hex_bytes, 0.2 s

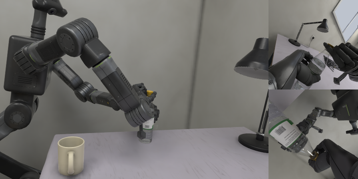R 84 198 903, 67 -21 72, -73 0 68, 2, tips 16 32 122, 17 52 122, 7 47 61, -10 43 56, -22 42 51. L 73 296 894, 16 20 -97, -97 21 -12, 50, tips 16 -13 125, 21 -80 125, 4 -77 125, -13 -73 121, -27 -75 109. Camera 407, 1 21 98, 100 -6 0

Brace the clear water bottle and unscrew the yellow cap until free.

8008037FD800800800FFF800800800800800800800800800800800800800800800800800800800800800A2C800800800800800800800800800800800800800800800
